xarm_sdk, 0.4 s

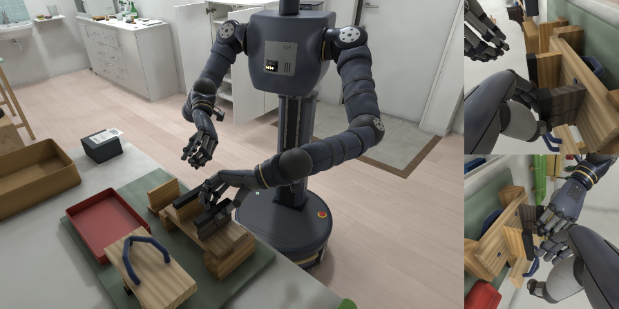R 632 -39 201, 76 -23 -60, 29 96 0, 37, tips 15 21 124, 21 73 125, 4 73 125, -12 73 122, -28 75 109. L 727 96 151, 76 -30 -57, 34 94 -4, 16, tips 16 -31 125, 21 -62 125, 4 -62 125, -12 -74 122, -28 -75 109. Base. Camera 1143 418 661, -70 -45 -55, -50 86 -5
right.set_servo_cartesian([632.1, -39.4, 201.0, -179.7, 53.0, 163.6])
right.set_gripper_position(327)
right.move_thumb(14.8, 20.9, 124.4)
right.move_index(21.0, 72.8, 125.2)
right.move_middle(4.1, 72.8, 124.9)
right.move_ring(-12.4, 73.3, 121.7)
right.move_little(-27.6, 75.3, 109.4)
left.set_servo_cartesian([726.9, 95.7, 151.5, -175.7, 55.0, 163.4])
left.set_gripper_position(143)
left.move_thumb(15.8, -31.1, 125.0)
left.move_index(21.1, -62.3, 125.4)
left.move_middle(4.0, -62.1, 125.3)
left.move_ring(-12.4, -73.5, 121.7)
left.move_little(-27.6, -75.3, 109.4)
base.move(0.0, 0.0, 0.0)

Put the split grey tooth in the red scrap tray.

right.set_servo_cartesian([632.5, -38.2, 200.8, -179.7, 53.0, 163.7])
right.set_gripper_position(322)
right.move_thumb(14.6, 21.1, 123.7)
right.move_index(21.0, 72.2, 125.3)
right.move_middle(4.0, 72.0, 124.2)
right.move_ring(-12.5, 73.2, 121.8)
right.move_little(-27.5, 75.1, 109.4)
left.set_servo_cartesian([727.3, 96.4, 163.3, -175.7, 55.0, 163.5])
left.set_gripper_position(6)
left.move_thumb(15.1, -35.1, 124.1)
left.move_index(21.0, -59.1, 124.6)
left.move_middle(4.1, -60.3, 124.5)
left.move_ring(-12.5, -73.4, 121.7)
left.move_little(-27.5, -75.1, 109.4)
base.move(0.1, 0.0, 0.0)
